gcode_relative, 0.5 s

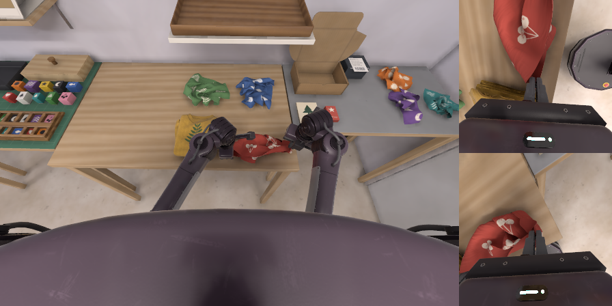R 484 -254 892, 20 0 -98, -42 -90 -9, 3. L 470 3 871, 20 -9 -98, -98 0 -21, 2. Base. Head 0 62. Camera 125 -1 1511, 46 0 -89, 0 -100 0

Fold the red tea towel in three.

T1 G91 G1 X-0.5 Y0.0 Z0.2 A0.0 B0.0 C0.0 S0.0
T2 G91 G1 X-0.5 Y0.0 Z0.2 A0.0 B-0.2 C-0.1 S0.0
M100 (base) -124.8 0.1 -0.1
